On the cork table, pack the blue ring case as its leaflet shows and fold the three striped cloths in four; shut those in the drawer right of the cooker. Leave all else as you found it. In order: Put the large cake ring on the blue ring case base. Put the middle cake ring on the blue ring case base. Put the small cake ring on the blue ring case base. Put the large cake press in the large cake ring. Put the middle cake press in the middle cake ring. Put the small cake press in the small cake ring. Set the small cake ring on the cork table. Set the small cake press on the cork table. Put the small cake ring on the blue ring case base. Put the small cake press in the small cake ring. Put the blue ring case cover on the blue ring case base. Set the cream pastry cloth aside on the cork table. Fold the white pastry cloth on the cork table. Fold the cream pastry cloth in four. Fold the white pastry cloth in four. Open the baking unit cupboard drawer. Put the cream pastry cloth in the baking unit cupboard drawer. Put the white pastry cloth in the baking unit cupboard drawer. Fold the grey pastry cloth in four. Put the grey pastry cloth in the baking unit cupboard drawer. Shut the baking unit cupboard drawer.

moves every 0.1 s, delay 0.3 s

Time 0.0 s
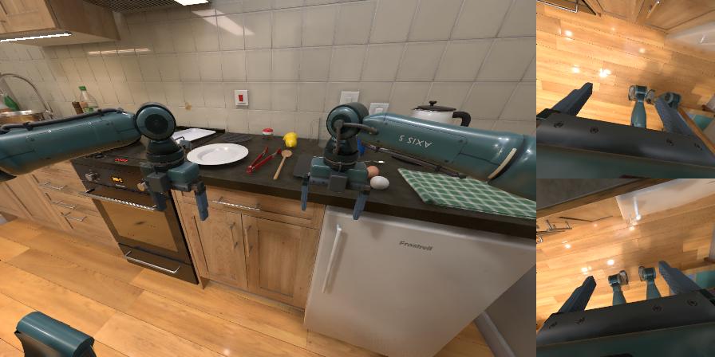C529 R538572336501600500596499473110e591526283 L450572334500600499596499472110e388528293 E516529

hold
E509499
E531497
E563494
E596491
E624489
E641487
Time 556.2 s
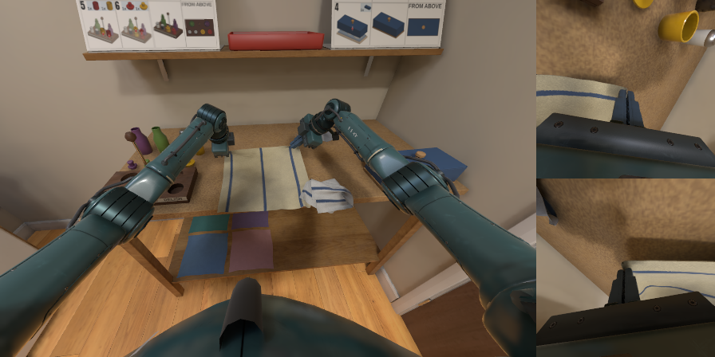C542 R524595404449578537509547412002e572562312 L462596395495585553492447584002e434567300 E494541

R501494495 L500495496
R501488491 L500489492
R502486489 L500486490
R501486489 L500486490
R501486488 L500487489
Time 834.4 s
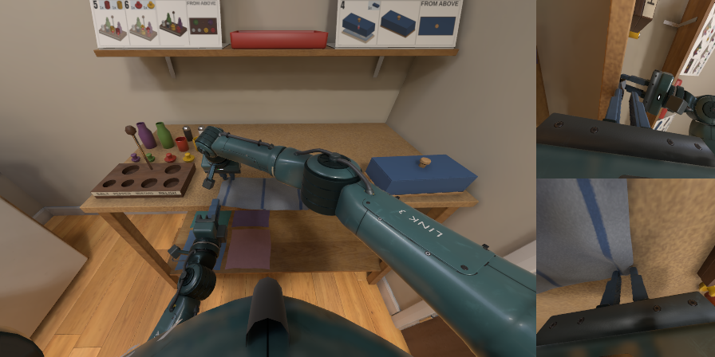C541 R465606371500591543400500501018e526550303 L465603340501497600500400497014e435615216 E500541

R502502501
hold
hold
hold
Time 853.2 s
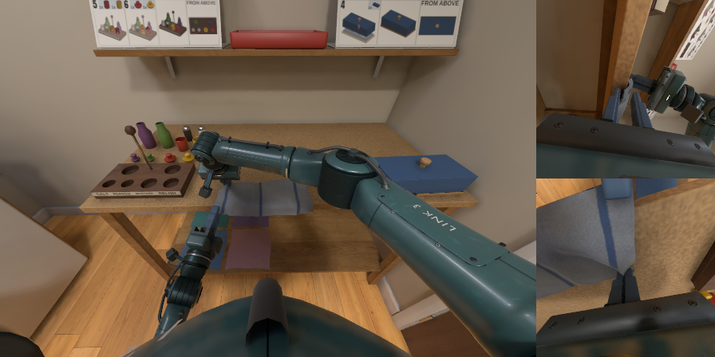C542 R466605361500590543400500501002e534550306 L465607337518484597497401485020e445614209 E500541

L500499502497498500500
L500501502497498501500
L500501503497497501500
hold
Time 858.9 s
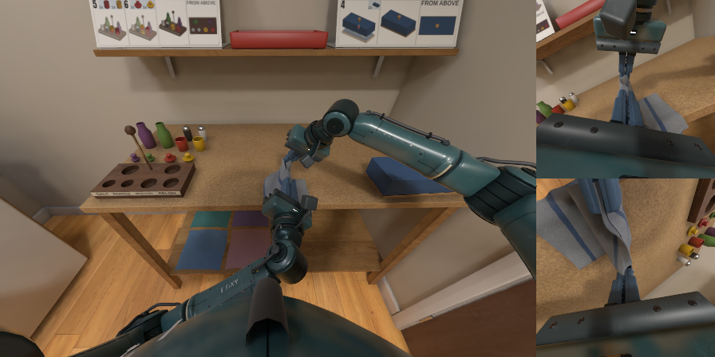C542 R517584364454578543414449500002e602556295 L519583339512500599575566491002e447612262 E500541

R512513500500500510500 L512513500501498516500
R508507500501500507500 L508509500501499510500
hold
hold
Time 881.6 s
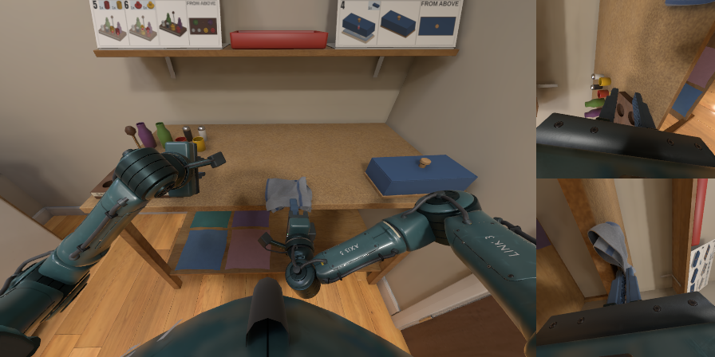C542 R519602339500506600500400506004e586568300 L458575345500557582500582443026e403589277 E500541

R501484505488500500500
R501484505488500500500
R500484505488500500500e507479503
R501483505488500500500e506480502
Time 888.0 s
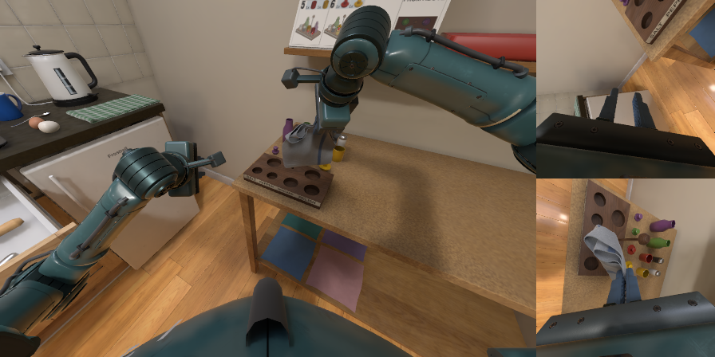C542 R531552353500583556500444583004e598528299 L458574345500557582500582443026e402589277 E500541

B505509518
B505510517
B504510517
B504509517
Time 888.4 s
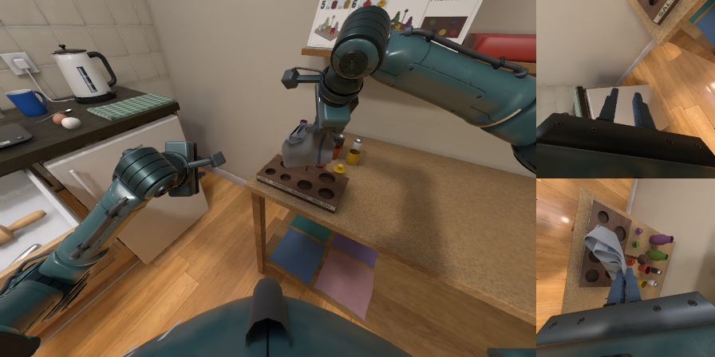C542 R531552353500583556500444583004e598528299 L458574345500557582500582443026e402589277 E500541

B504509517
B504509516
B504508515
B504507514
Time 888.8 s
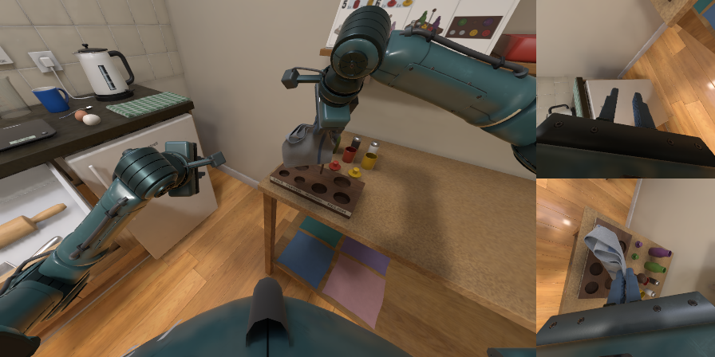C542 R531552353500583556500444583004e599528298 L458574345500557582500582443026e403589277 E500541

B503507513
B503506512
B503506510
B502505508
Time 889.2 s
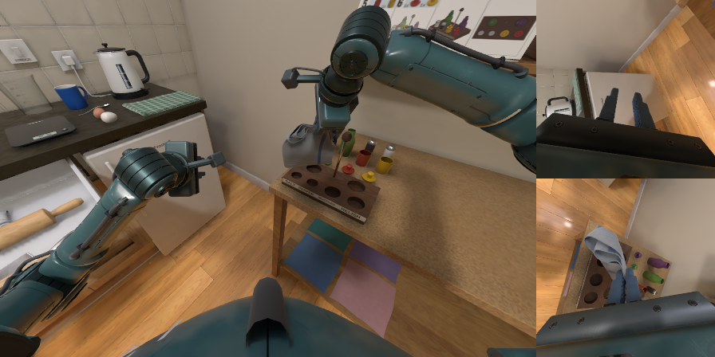C542 R531552353500583556500444583004e599528298 L458574345500557582500582443026e403589277 E500541

B501504507
B501503506
B501502504
hold
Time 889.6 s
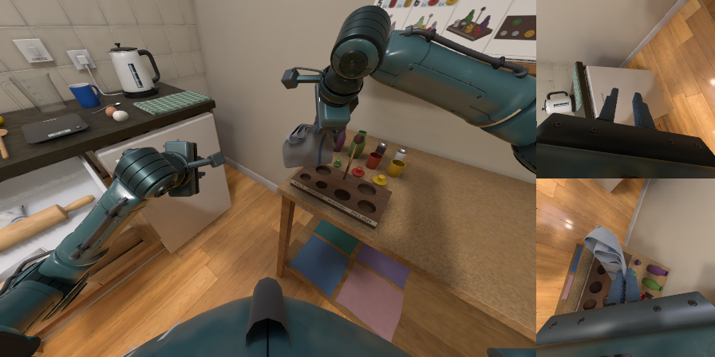C542 R531552353500583556500444583004e599528298 L458574345500558582500582442026e403589277 E500541

hold
hold
B501501501
B501501502
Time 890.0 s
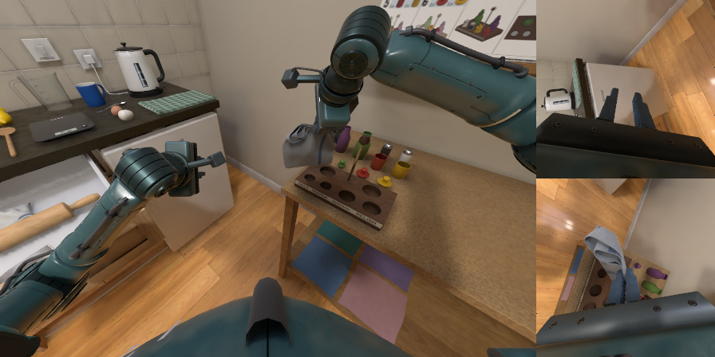C542 R531552353500583556500444583004e599528298 L458574345500557582500582443026e403589277 E500541

B501501503
B501502503
B501502504
B501502504
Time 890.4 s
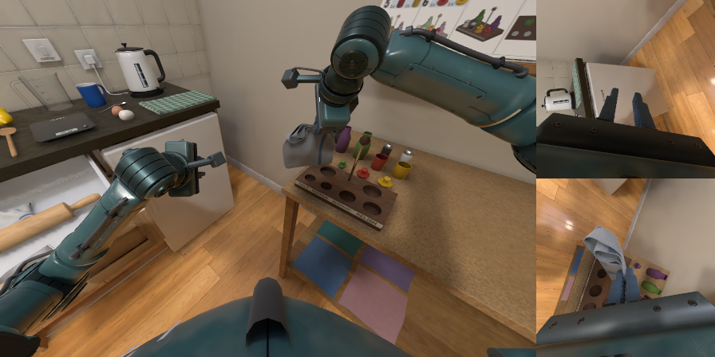C542 R531552353500583556500444583004e599528298 L458574345500558582500582442026e403589277 E500541

B501502505
B501503505
B501503506
B502504506
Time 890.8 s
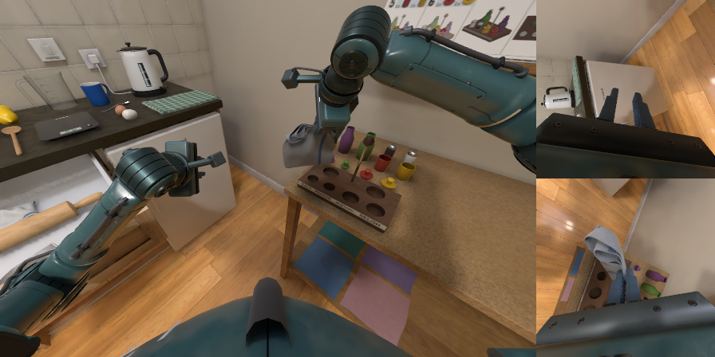C542 R531552353500583556501444583004e599528298 L458574345500557582500582443026e403589277 E500541

B502504507
B502504507
B502504507
B502504507
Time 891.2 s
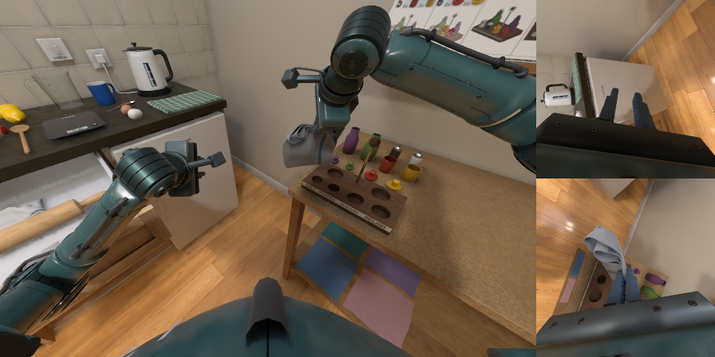C542 R531552353500583556501444583004e598528299 L458574345500557582500582443026e403589277 E500541

B502504508
B502504509
B502505509
B502505509
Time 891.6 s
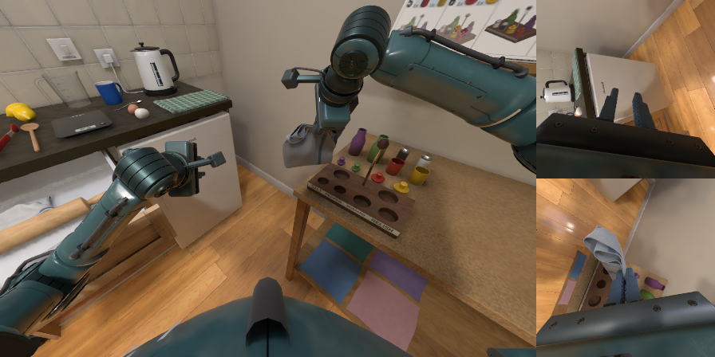C542 R531552353500583556500444583004e598528299 L458574345500557582500582443026e403589277 E500541

B502505509
B503505509
B503505509
B502505509
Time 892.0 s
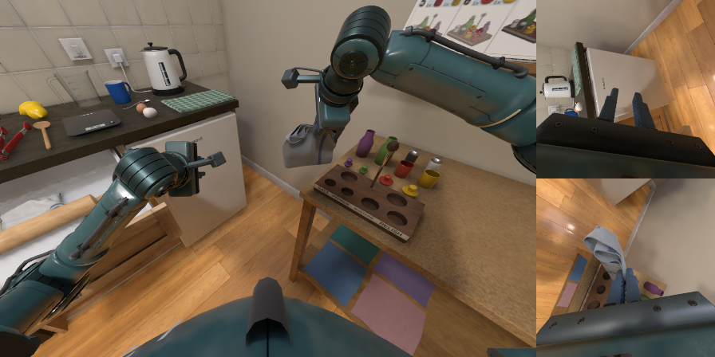C542 R531552353500583556501444583004e599528298 L458574345500557582500582443026e403589277 E500541

B502505509
B502505509
B502505509
B502505509
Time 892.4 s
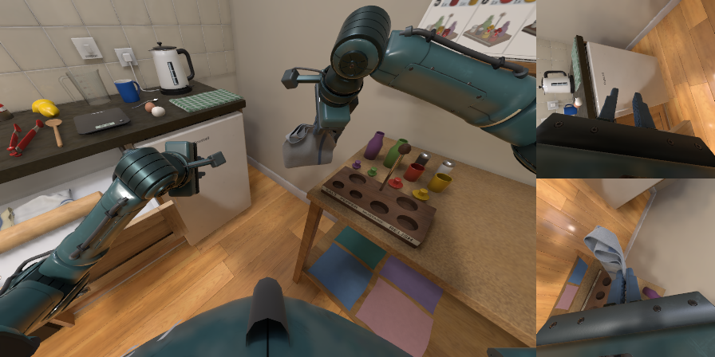C542 R531552353500583556501444583004e598528299 L458574345500557582500582443026e402589277 E500541

B503504508
B503504508
B502504508
B502505508
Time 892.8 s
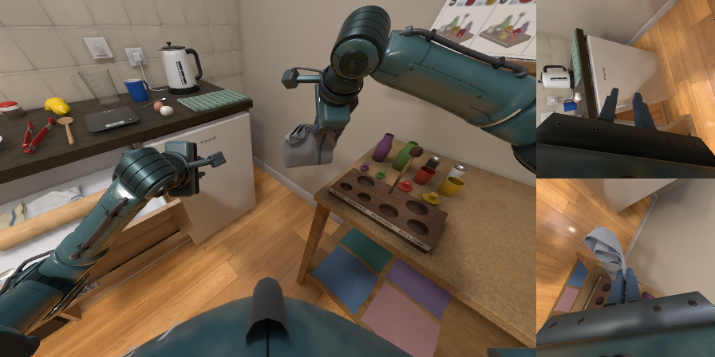C541 R531552353500583556501444583004e598528299 L458574345500557582500582443026e403589277 E500541

B502504508
B502504507
B501504507
B501504506
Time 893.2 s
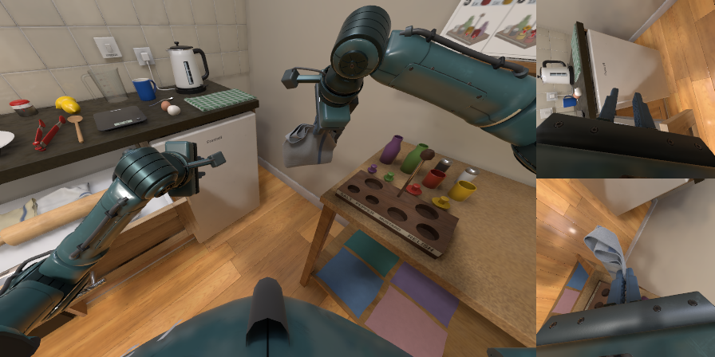C541 R531552353500583556501444583004e599528298 L458574345500557582500582443026e403589277 E500541

B502503506
B502502505
B501502505
B501502504
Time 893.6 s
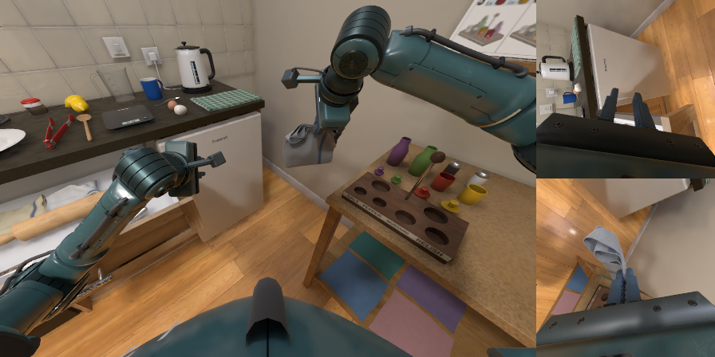C541 R531552353500583556501444583004e599528299 L458574345500557582500582443026e403589277 E500541

B501502504
B501502503
B501502503
hold
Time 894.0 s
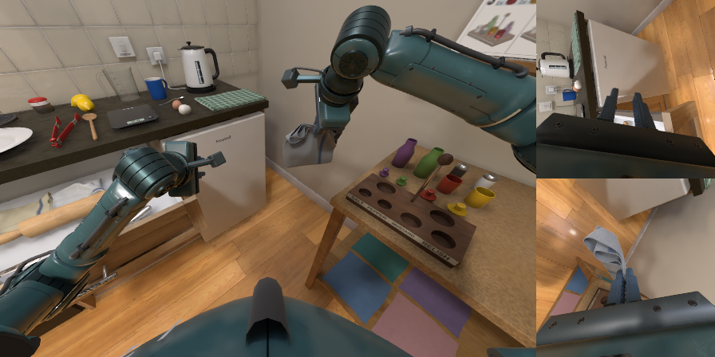C541 R531552353500583556500444583004e599528298 L458574345500557582500582443026e403589277 E500541

hold
hold
B500501501
B500501503
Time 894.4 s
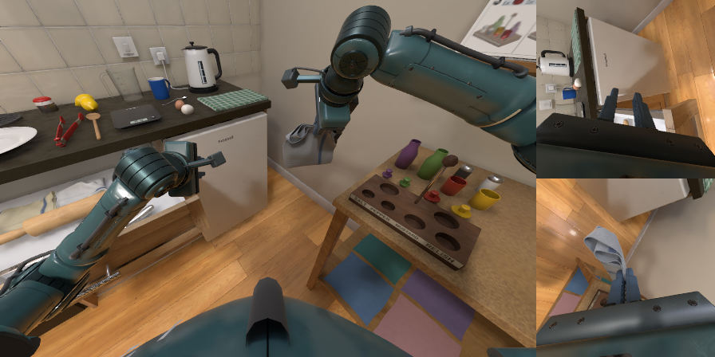C542 R531552353500583556501444583004e599528298 L458574345500557582500582443026e403589277 E500541

B501502505
B502504507
B503505509
B503506511
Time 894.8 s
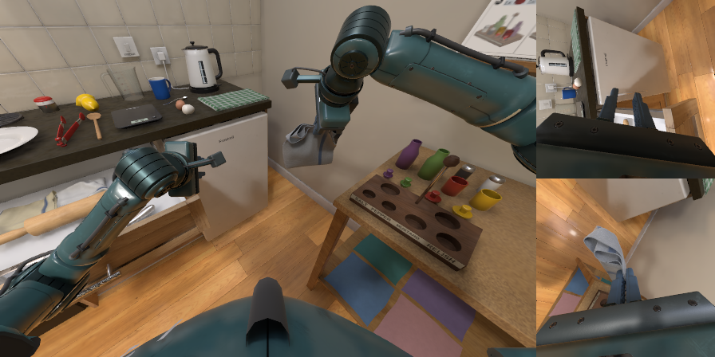C542 R531552353500583556500444583004e599528299 L458574345500557582500582443026e403589277 E500541

B503507513
B504508514
B500500500
hold
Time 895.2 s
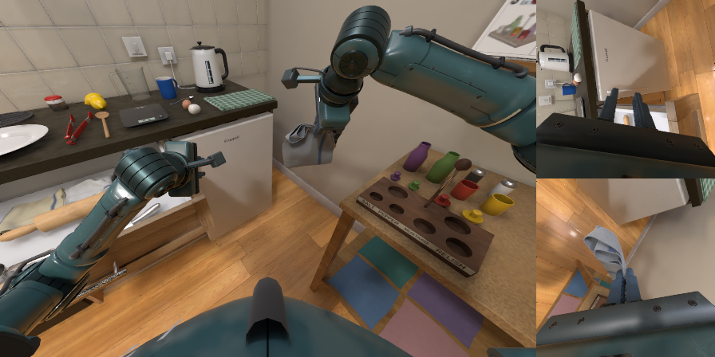C542 R531552353500583556501444583004e599528298 L458574345500557582500582443026e403589277 E500541

hold
hold
hold
hold
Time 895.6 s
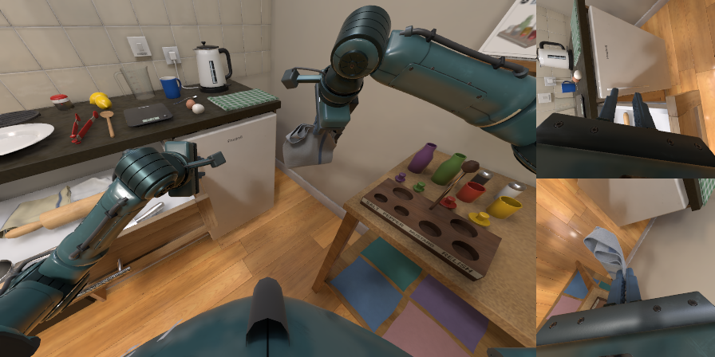C542 R531552353500583556501444583004e599528298 L458574345500558582500582442026e403589277 E500541

hold
hold
hold
hold
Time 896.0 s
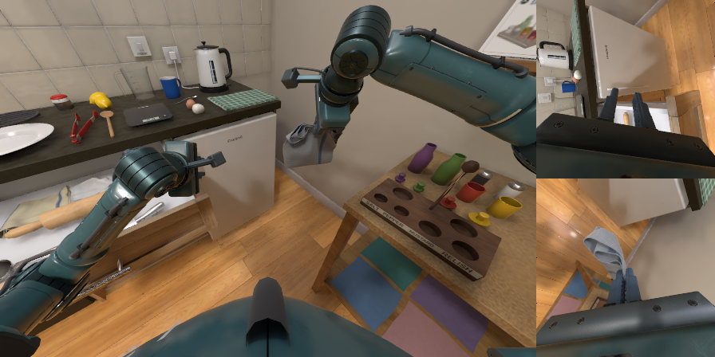C542 R531552353500583556501444583004e599528298 L458574345500557582500582443026e403589277 E500541

hold
hold
hold
hold
hold
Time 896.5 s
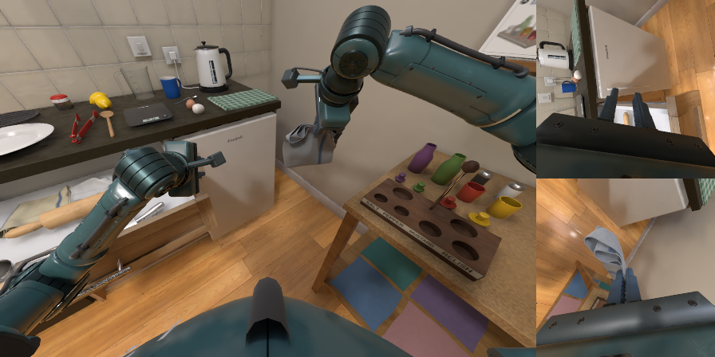C542 R531552353500583556500444583004e599528298 L458574345500557582500582443026e403589277 E500541

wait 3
B495497500
B486490500
B478484500
B478484500
B487491500
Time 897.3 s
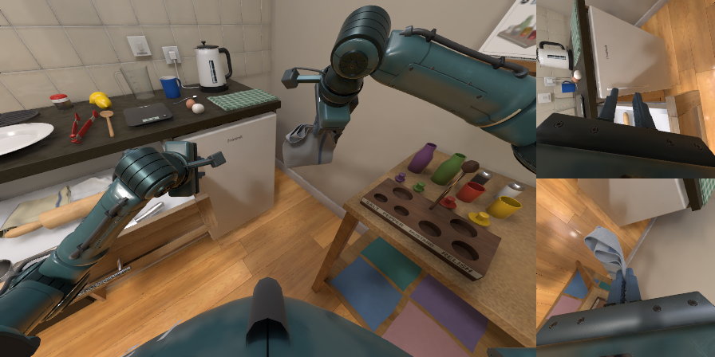C542 R531552353500583556500444583004e599528298 L458575345500558582500582442026e403589277 E500541

hold
hold
hold
hold
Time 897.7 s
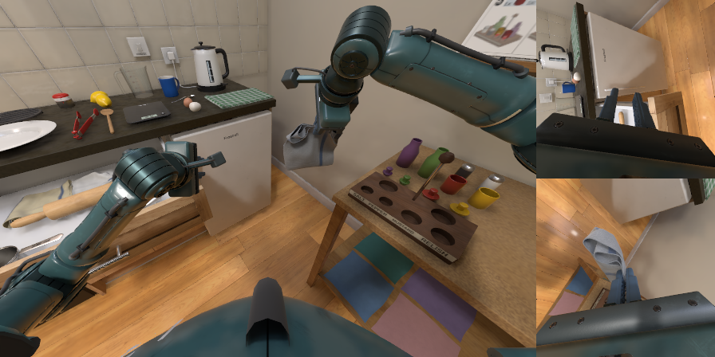C541 R531551354500583556501444583004e599528299 L458574345500557582500582443026e403589278 E500541

hold
hold
hold
L501499500e487485504
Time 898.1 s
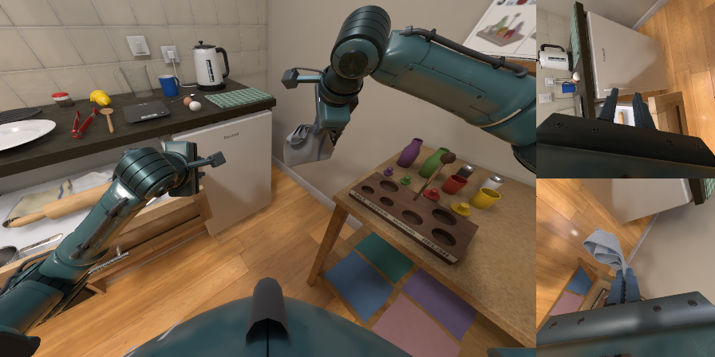C542 R531552353500583556500444583004e599528298 L458574345500557582500582443026e403589277 E500541

Le476471506
L500499501e474465507
Le477465506
L501499500501501500500e480465505
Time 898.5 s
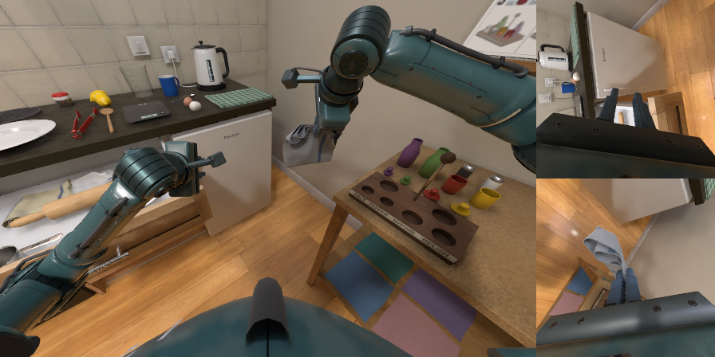C542 R531552353500583556500444583004e599528298 L458574345500558582500582442026e401587278 E500541

Le482466503
L501499500e487467504
Le489467504
Le491467503
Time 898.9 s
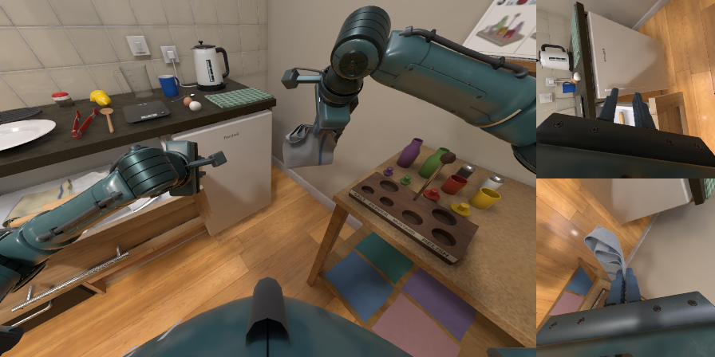C542 R531552353500583556501444583004e599528298 L458574345500557582500582443026e391572280 E500541

L500499500e492468502
L501499500e495468503
Le495469502
L501500500e497469502
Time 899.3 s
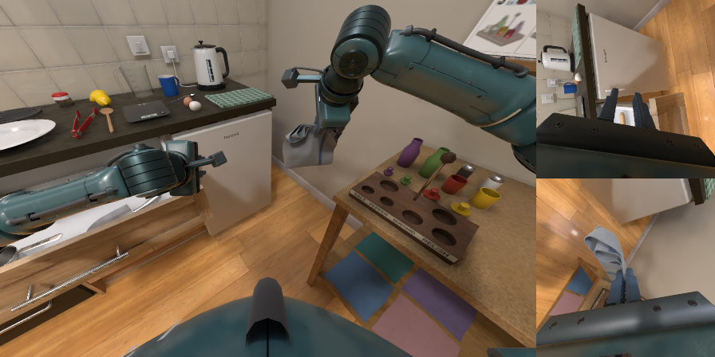C542 R531552353500583556500444583004e599528298 L458575345500557582500582443026e386555282 E500541

Re500500500 L501499500e499470501
Le499475500
Le499488500
hold
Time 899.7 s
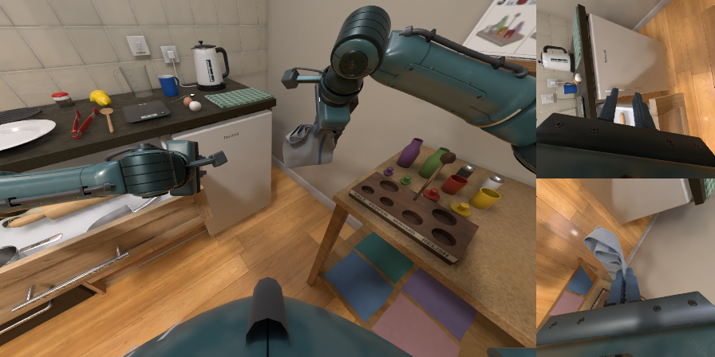C542 R531552353500583556501444583004e599528298 L458574345500557582500582443026e385545283 E500541

hold
hold
hold
hold
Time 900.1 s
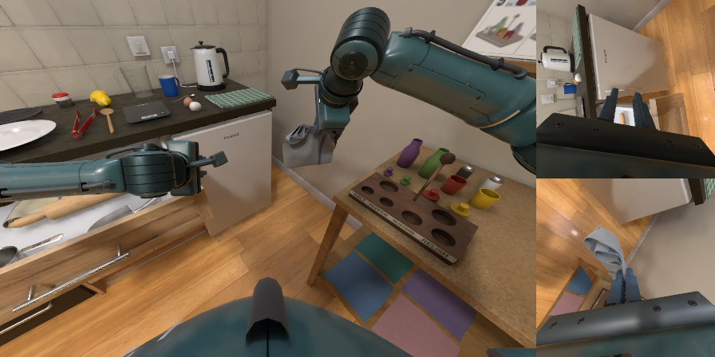C542 R531552353500583556500444583004e599529298 L458575345500558582500582442026e385539283 E500541

B501502503
B504506510
B508512520
B512518530
B515523538
B517527545
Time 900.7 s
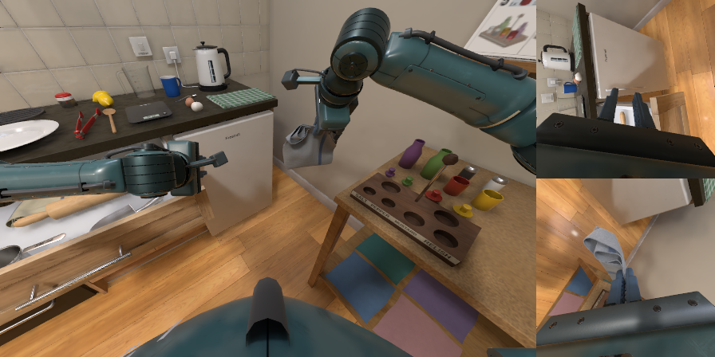C541 R531552353500583556501444583004e597529300 L458575345500558582500582442026e383539283 E500541

B519531551
B521534557
B523537560
B523538562
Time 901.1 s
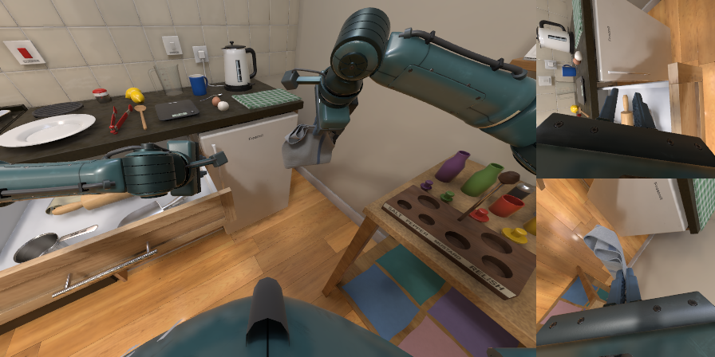C542 R531552353500583556501444583004e599529298 L458575345500558582500582442026e384539283 E500541

B523538563
B523537563
B522536560
B521534556
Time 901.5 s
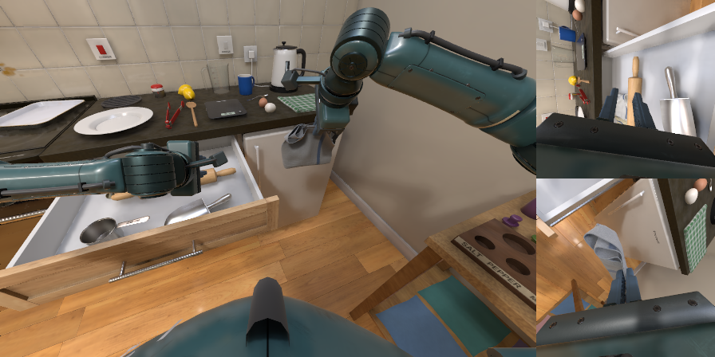C542 R531552353500583556501444583004e599529298 L458575345500558582500582442026e384539283 E500541

B519531550
B517526544
B514521536
B510516528
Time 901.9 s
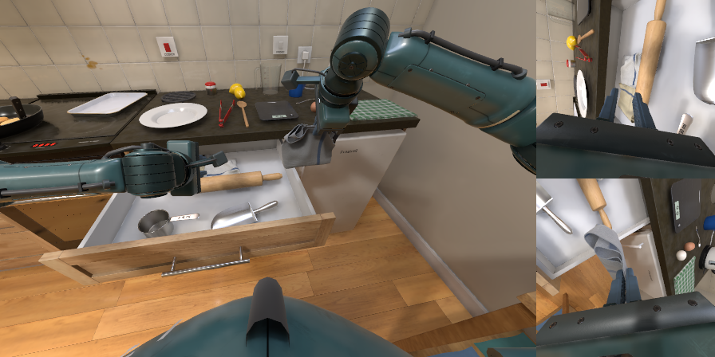C542 R531552353500583556500444583004e599529298 L458575345500558582500582442026e385539283 E500541

B507511519
B503506509
L501500500500500500500
hold
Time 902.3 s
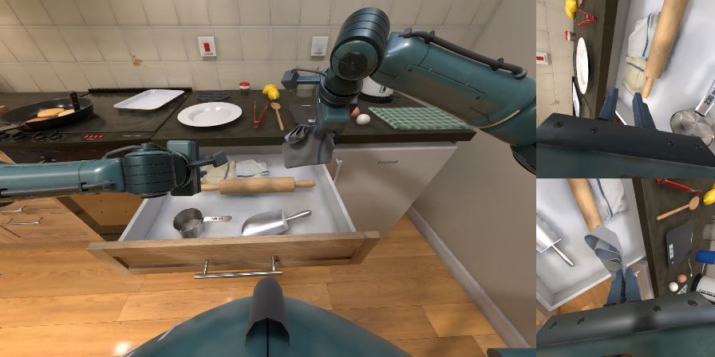C542 R531552353500583556500444583004e598529299 L458575345500558582500582442026e384539283 E500541

hold
hold
hold
hold
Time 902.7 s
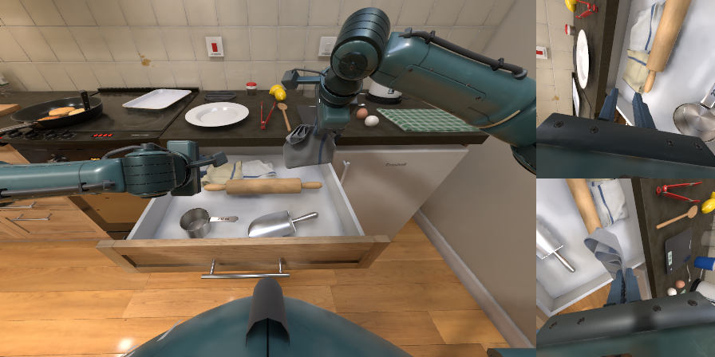C542 R531552353500583556501444583004e599529298 L458575345500558582500582442026e384539283 E500541

hold
hold
hold
hold
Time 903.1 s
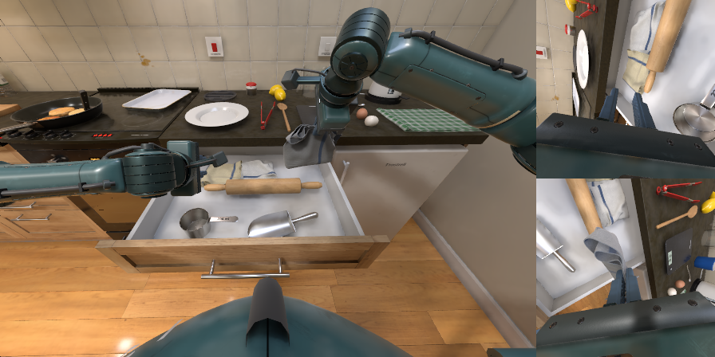C542 R531552353500583556501444583004e599529298 L458575345500558582500582442026e385539283 E500541

hold
hold
hold
hold
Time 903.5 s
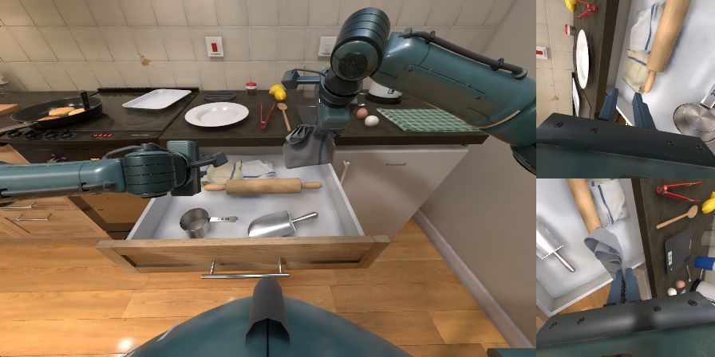C542 R531552353500583556501444583004e599529298 L458575345500558582500582442026e385539283 E500541

hold
R502503511503500500500
R503506523506500500500
R504508529508500500500
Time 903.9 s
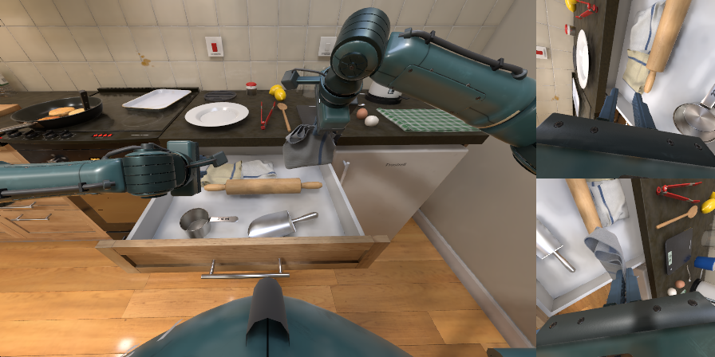C542 R531552353500583556500444583004e599529298 L458575345500558582500582442026e385539283 E500541

R504508528508499500500
R504508526508499499500
R504508525508500499500
R504510522508500500500
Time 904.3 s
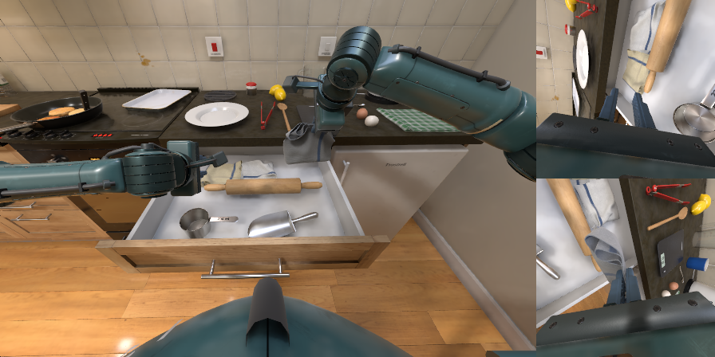C542 R532555363500578563501437578004e599531299 L458575345500558582500582442026e385539283 E500541

R504511520508500500500
R504512518508500500500
R503512517507500500500
R504513516507500500500
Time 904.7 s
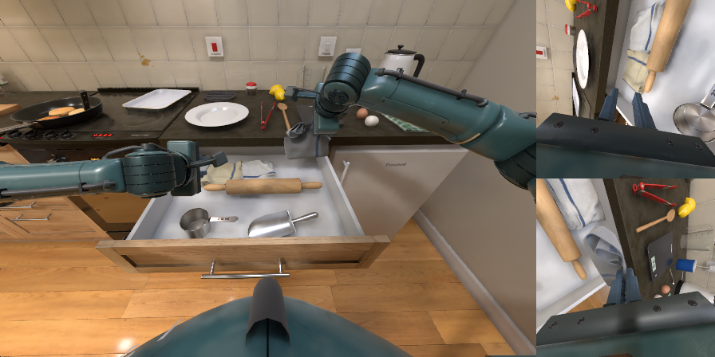C542 R534559374500569572500428569004e599536299 L458575345500558582500582442026e385539283 E500541

R503513515508500500500
R503514514508500500500
R503513513507499500500
R502514510506500500500e501508499
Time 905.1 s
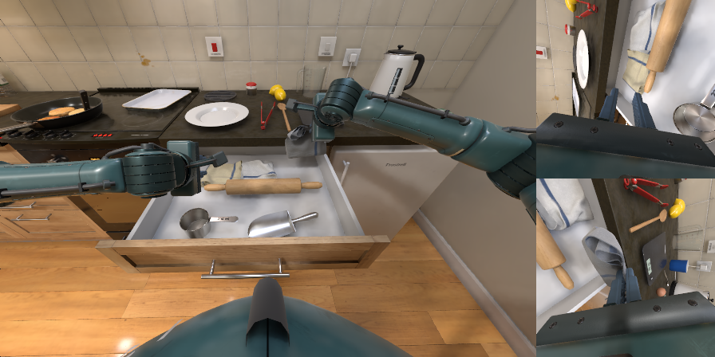C542 R535565381500561579500421561004e600541299 L458575345500558582500582442026e385539283 E500541

R501516506506500500500e501507499
R500517503506500500500e502510498
R500517502506500500500
R500517502506500500500
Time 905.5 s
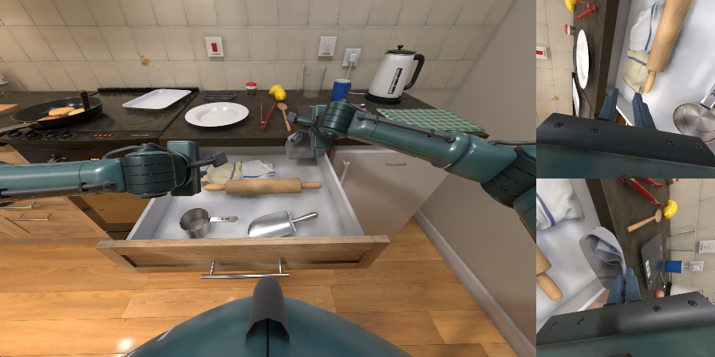C542 R536570385500555584500416555004e600544298 L458575345500558582500582442026e384539283 E500541

R500516502506500500500
R501510501
hold
hold
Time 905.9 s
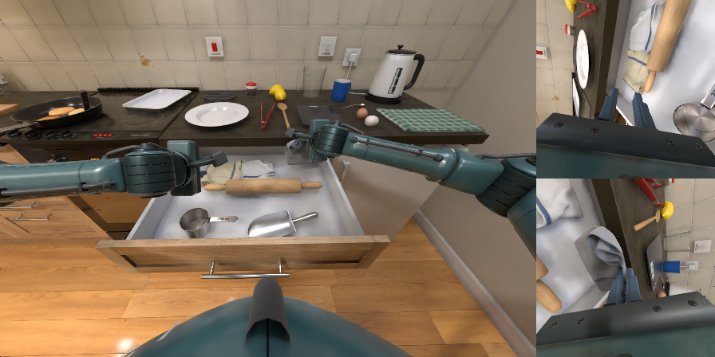C542 R536578386500547588500412547004e601549298 L458575345500558582500582442026e385539283 E500541

hold
hold
R500500500
hold
